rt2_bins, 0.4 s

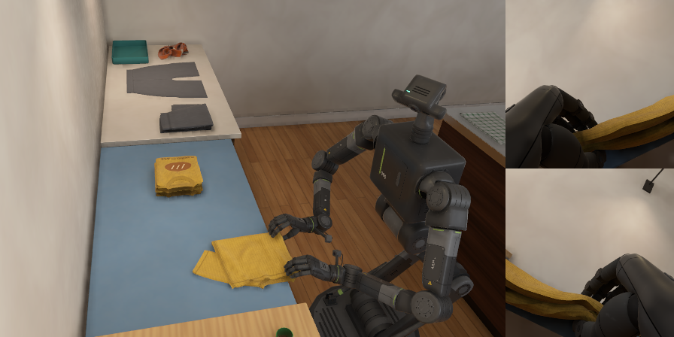R 453 -87 16, 89 20 -41, 42 0 91, 22, tips 16 24 125, 21 61 125, 4 61 125, -13 62 122, -27 68 110. L 452 89 16, 89 -21 -41, -42 0 -91, 22, tips 15 -26 125, 21 -63 126, 4 -62 126, -12 -63 122, -28 -62 109. Base. Camera 910 1098 1153, -24 -80 -55, -97 24 6

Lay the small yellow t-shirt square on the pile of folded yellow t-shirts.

0 126 128 126 128 128 128 255 128 135 128 128 123 128 128 123 128 128 123 128 128 121 128 125 128 125 128 128 128 255 128 122 128 128 135 128 128 134 128 128 134 127 128 134 128 128 128 128
